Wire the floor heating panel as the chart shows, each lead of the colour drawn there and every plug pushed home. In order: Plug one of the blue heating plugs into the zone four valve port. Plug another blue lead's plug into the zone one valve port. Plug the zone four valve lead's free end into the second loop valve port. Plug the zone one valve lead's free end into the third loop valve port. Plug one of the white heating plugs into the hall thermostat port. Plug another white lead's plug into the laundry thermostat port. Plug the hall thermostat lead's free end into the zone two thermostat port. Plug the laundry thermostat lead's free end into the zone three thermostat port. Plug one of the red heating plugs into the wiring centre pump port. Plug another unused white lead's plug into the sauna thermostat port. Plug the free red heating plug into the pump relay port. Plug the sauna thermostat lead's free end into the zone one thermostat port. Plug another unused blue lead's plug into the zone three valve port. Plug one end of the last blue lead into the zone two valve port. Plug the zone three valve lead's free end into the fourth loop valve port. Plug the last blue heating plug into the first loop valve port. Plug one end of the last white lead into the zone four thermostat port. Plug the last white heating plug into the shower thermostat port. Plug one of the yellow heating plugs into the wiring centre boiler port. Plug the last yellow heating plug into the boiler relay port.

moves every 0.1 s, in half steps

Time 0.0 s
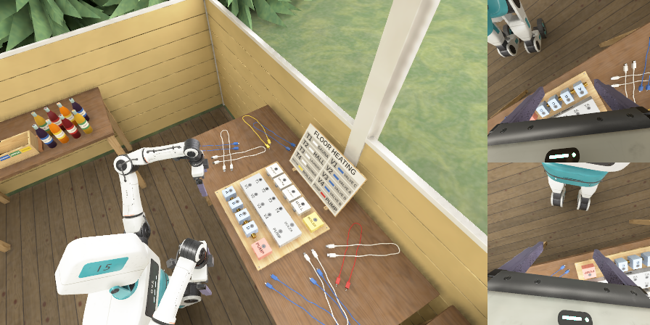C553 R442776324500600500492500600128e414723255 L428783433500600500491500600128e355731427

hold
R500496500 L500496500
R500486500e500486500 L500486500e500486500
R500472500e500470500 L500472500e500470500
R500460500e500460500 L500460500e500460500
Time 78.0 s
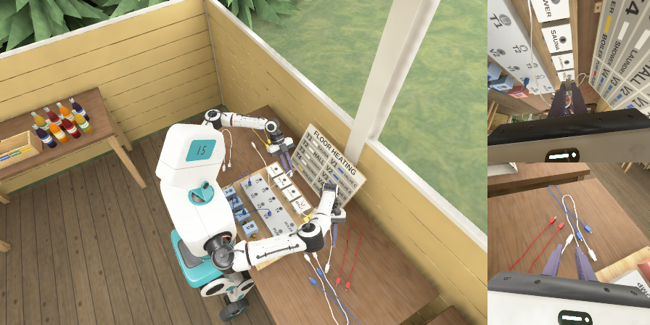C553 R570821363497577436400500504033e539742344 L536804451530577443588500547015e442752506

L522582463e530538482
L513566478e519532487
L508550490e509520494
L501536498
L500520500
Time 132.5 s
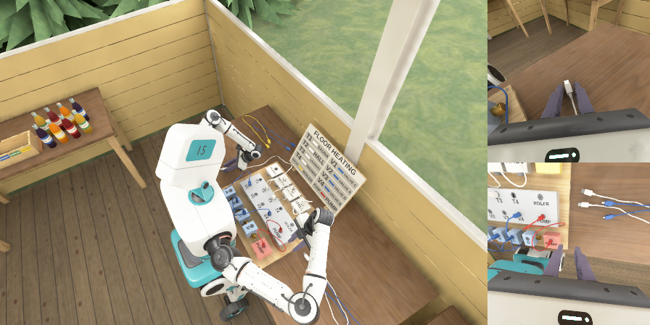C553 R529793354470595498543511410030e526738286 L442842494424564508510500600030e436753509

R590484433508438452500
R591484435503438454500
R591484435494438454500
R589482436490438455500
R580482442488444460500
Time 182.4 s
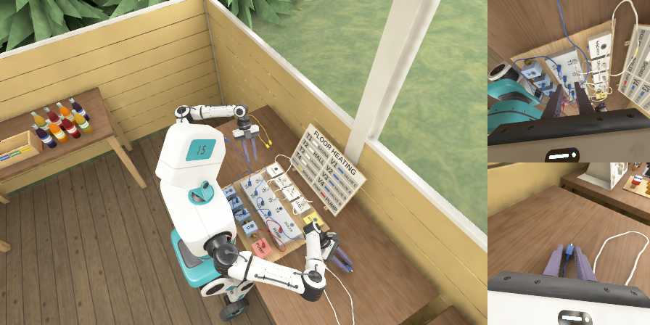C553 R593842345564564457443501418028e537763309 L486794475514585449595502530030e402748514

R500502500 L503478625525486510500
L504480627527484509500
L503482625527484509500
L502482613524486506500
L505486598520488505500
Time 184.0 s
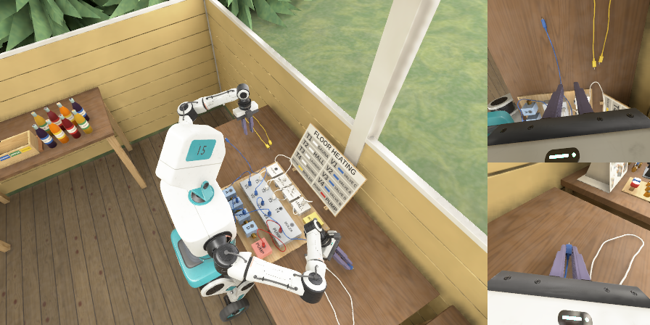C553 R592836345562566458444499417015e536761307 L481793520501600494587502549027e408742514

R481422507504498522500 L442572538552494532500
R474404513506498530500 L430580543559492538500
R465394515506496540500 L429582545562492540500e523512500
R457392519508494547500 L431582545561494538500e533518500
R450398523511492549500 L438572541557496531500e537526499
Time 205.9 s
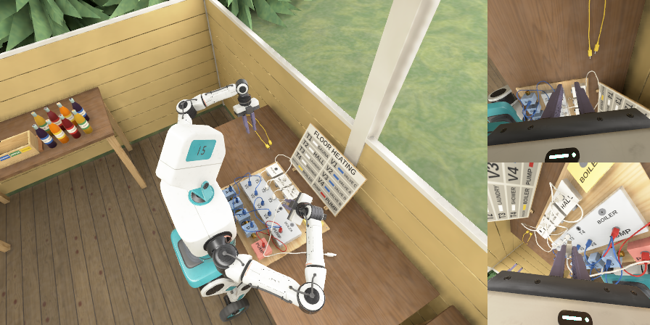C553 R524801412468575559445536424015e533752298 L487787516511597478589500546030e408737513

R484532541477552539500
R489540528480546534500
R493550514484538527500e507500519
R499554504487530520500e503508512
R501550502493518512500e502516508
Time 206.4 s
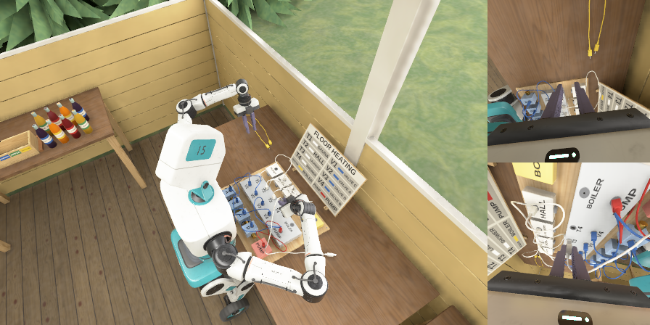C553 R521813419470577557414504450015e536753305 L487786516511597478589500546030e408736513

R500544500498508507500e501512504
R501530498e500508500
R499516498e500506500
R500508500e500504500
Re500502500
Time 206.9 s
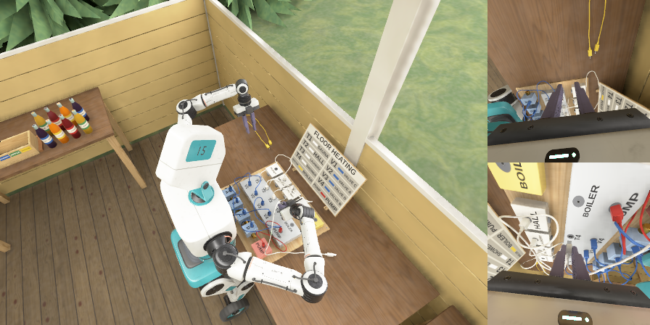C553 R521821418470576557412500453015e537756306 L487786516511597478589500546030e408737513

hold
hold
R500500500
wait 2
R498506501
R498512501
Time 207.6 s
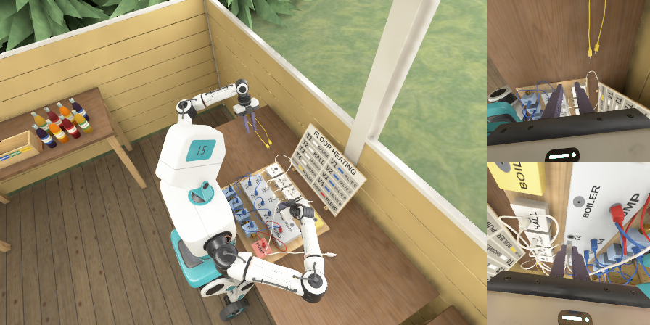C553 R521822419470576557412500453015e537756306 L487787516511597478589500546030e408737513

R498518501
R498520499
R498518499
R498516501
R500512500
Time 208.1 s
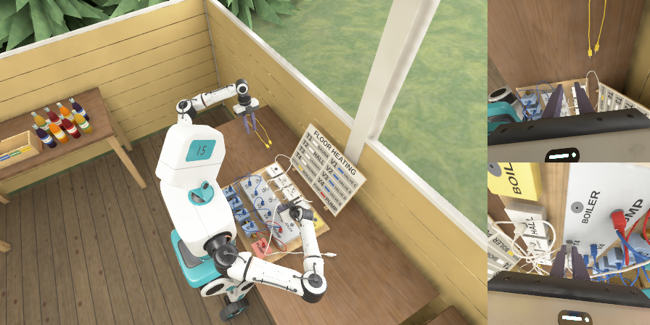C553 R520826418470576557412500453015e537758307 L487786516511597478589500546030e408737513

R501510502
hold
hold
R500508500
R500512500
R500518500
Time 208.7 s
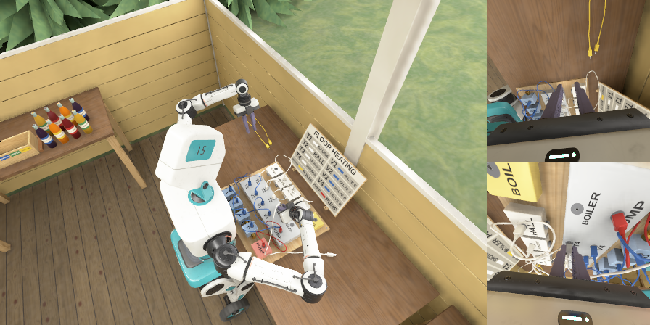C553 R520827418470576558412501453015e536759306 L486786516511597478589500546030e408737513

R501524502
R501526502
R500524500
R500522500
R500522500496502499500
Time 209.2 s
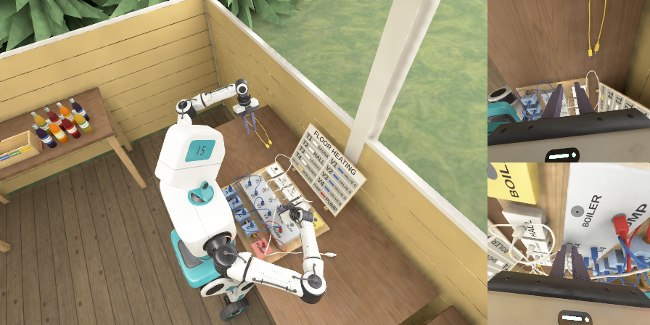C553 R520828419469575558412501453015e536760306 L486786516511597478589500546030e408737513

hold
hold
R500512500
R500504500496500499515
R500502500
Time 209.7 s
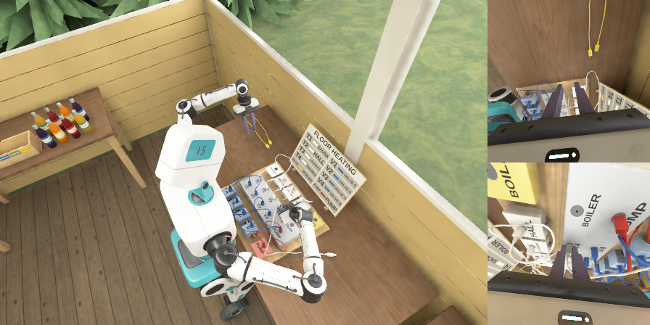C553 R520828419470576557412500453015e537759307 L486787516511597478589500546030e408737513

hold
hold
hold
hold
R499498498
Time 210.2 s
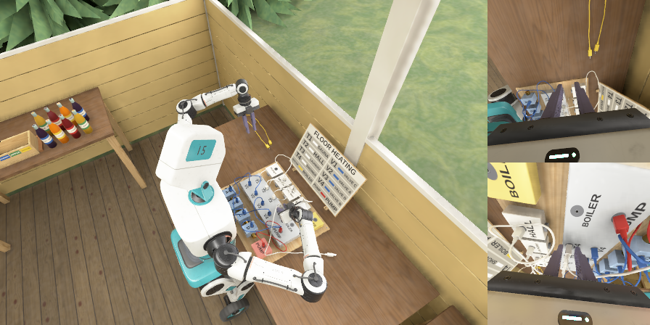C553 R520828419470577557412500453030e537759307 L487786516511597478589500546030e408737513

R501490496
R506480490
R508462483
R513442478
R515422471
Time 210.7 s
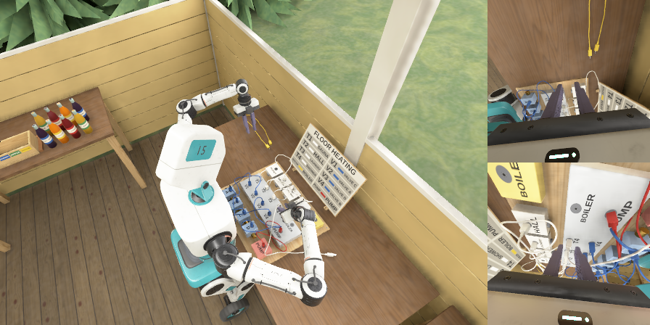C553 R522820415470577557412500453030e535755303 L487787516511597478589500546030e408737513

R518408466
R528410458498500499500
R538420447493500496500
R553442435488498495500
R565460423484498494500
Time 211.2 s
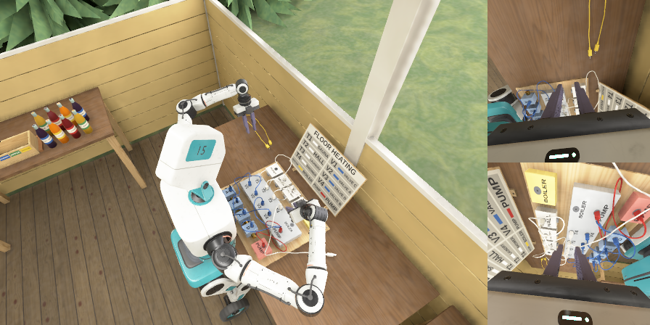C553 R532798402473580553412501453030e531747293 L487787516511597478589500546030e408737513

R573474415481500490500
R578480412479500489500e487478481
R580482409479500489500
R582484409479500491500
R582484409479500489500
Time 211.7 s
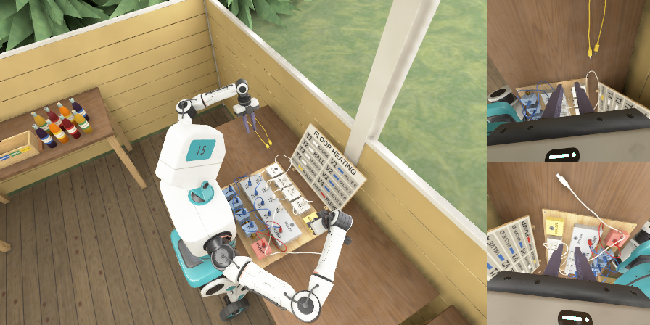C553 R553791377480590538412500453030e528743288 L487787516511597478589500546030e408737513

R580484411479500489500
R572484419481500490500
R561488433483500492500
R544494454488500493500
R528496472492502494500
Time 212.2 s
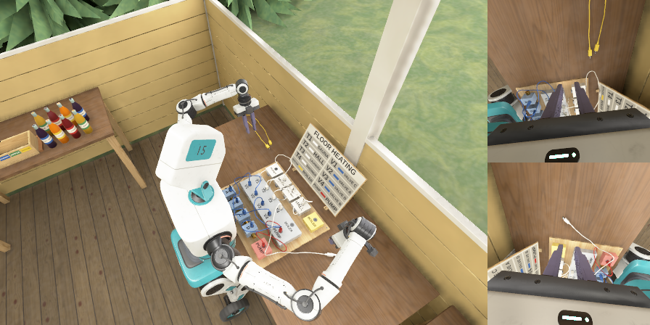C553 R571787358487596524412500453030e528740289 L487787516511597478589500546030e408737513

R513498486495502497500
hold
R502502499
hold
hold
hold
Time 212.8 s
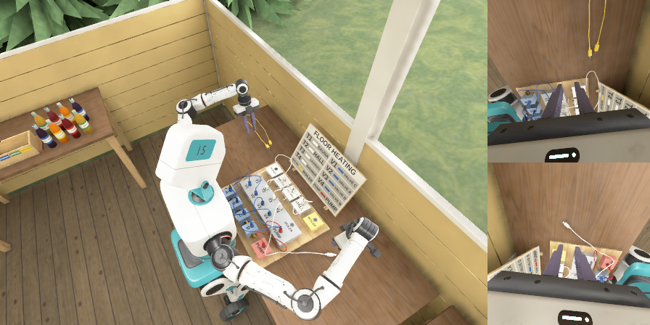C553 R572787356489597522412500453030e528740290 L487787516511597478589500546030e408737513

R497508503498496492500
R491518506494490485500
R486532508489484474500e490500484
R482544511483476465500e487500481
R477554514476470457500
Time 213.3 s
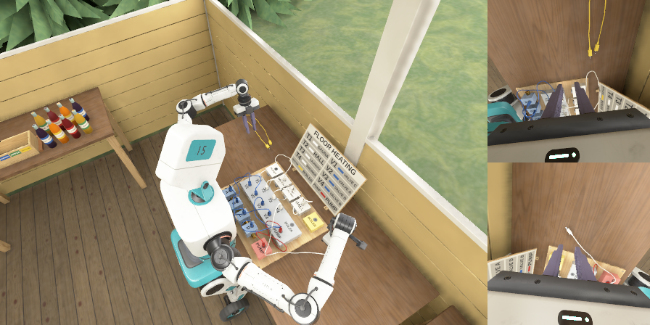C553 R569795358509599511422514440030e526740286 L487787516511597478589500546030e408737513

R473564517471466450500
R472568518466464449500
R470568520463464452500
R470568520457466453500
R472564520456468456500
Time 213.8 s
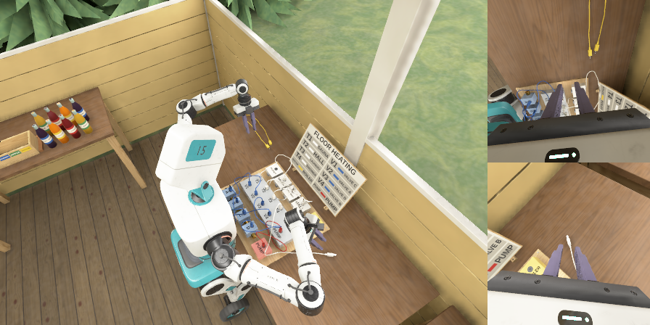C553 R561814363554583488455516412030e532743295 L487787516511597478589500546030e408737513

R476556519459474461500e547520612
R479548516465480468500e537522612
R487534512474486478500e523522583
R491520506484492488500e511520549
R496510501492496494500
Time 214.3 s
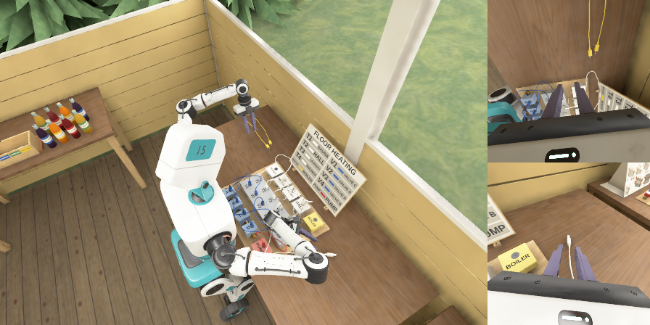C553 R556824366574564479472501404030e540749320 L487787516511597478589500546030e408737513

hold
hold
hold
hold
R514508496
R529518491
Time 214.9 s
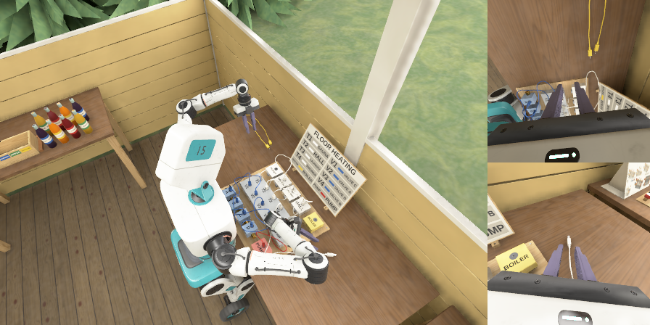C553 R558825365574564478472501404030e540750320 L487787516511597478589500546030e408737513

R549534483500502500500
R567544479500504500500
R569548478
R560548483
R540542488500500500500
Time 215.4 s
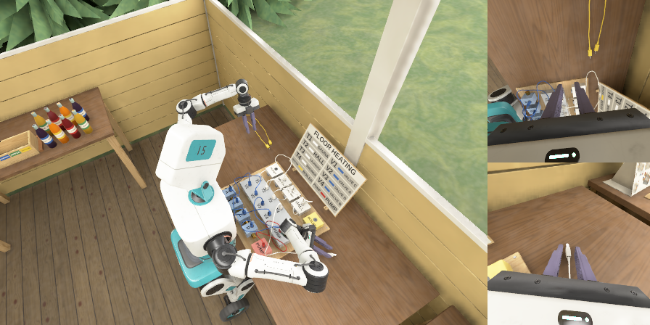C553 R575837360573564477469500405030e539754314 L487787516511597478589500546030e408737513

R521534493
R508524498e501506504
R504516501e502502506
hold
hold
R500502500501500502470
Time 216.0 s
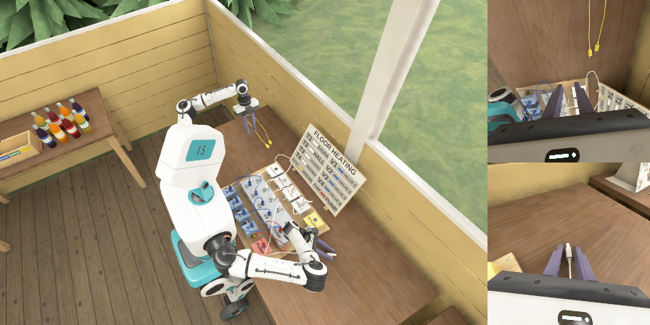C553 R577842360574564477469500405030e539756315 L486787516511597478589500546030e408737513

hold
hold
hold
hold
hold
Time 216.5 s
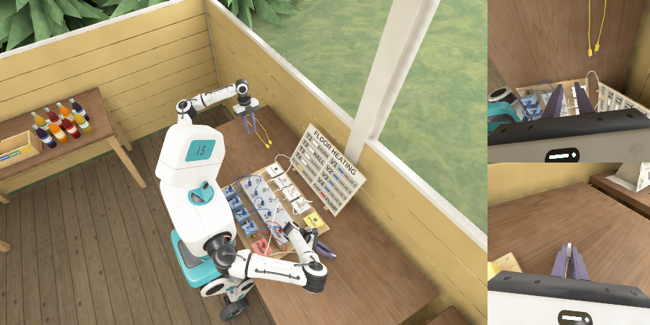C553 R577842360573564477470500405012e539756314 L486786516511597478589500546030e408737513

hold
hold
hold
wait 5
R500496500500502500500
R499490502501506502500
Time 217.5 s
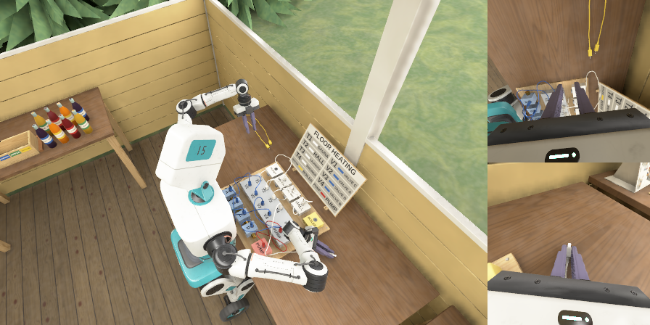C553 R577841360573564476468500405012e539756315 L487787516511597478589500546030e408737513

R497482505502516501500
R494480510502526501500
R489488515501538502500
R486498518499548502500
R486508518498544501500
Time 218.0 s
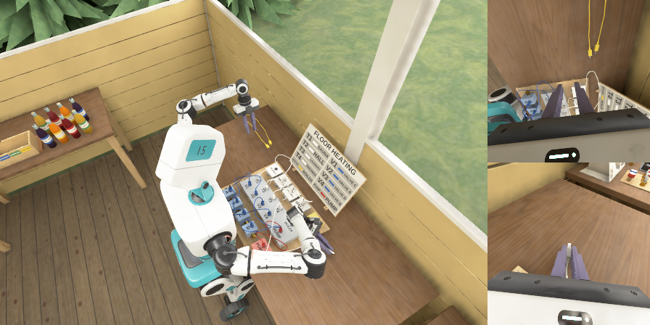C553 R574839363560566454439500421012e540758326 L487787516511597478589500546030e408737513

R488516516497534497500
R492516510499522496500
R496512507499510498515e498506523
R499506502500504500500
hold
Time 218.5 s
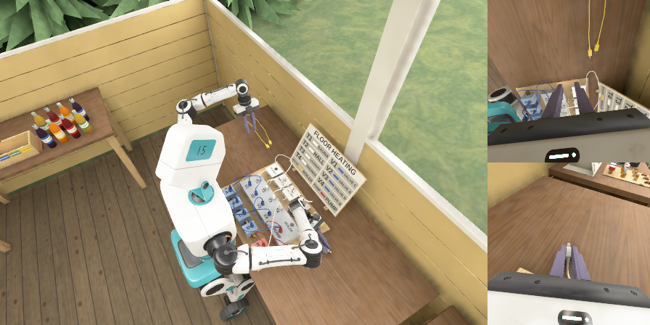C553 R573842365553564445428500431026e539763337 L487787516511597478589500546030e408737513

hold
R500498500
R500486500
R500468500
R499440498505500503500
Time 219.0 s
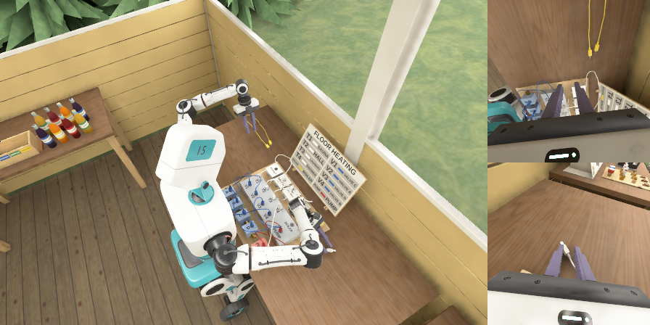C553 R573837365553565445428500430027e540761336 L487787516511597478589500546030e408737513

R501416496512502507500
R501404489524504514500
R500402485539508523500
R499406482552512532500
R498412478558514541500
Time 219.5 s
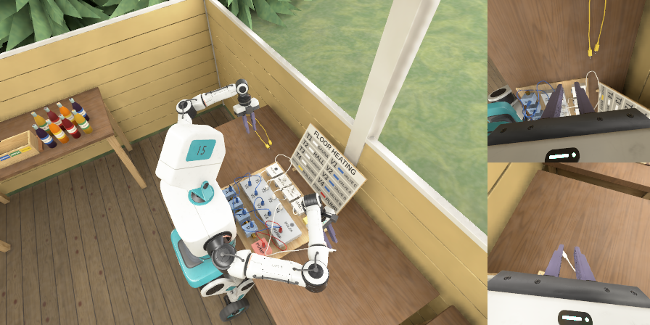C553 R573810362533589470423507437027e538746312 L487787516511597478589500546030e408737513

R498414478561514544500
R501414479559516545500e462484415
R499422480552516542500
R498434484545512538500
R499454488532508529500
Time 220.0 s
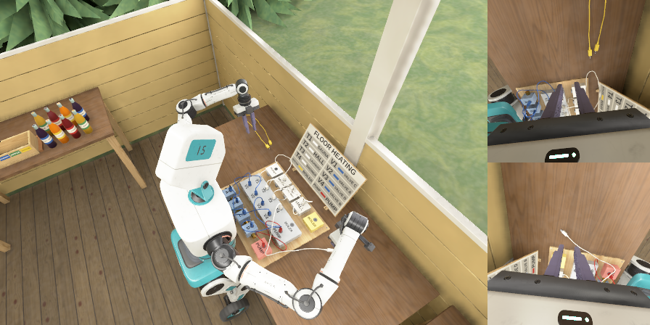C553 R572789356494598517413503451027e529743291 L487787516511597478589500546030e408737513

R500472494519506518500
R499488498
R499498498501502502500
hold
R500500500
hold
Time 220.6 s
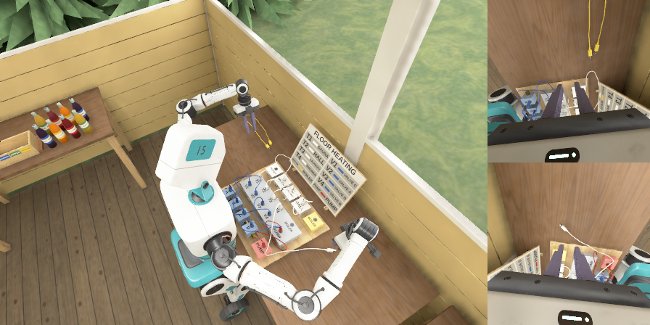C553 R572787356489597522412501453027e529743290 L487787516511597478589500546030e408737513

hold
L505500488501506496505
L514502474500514492500
L525502452501526487500
L536502431502536483500
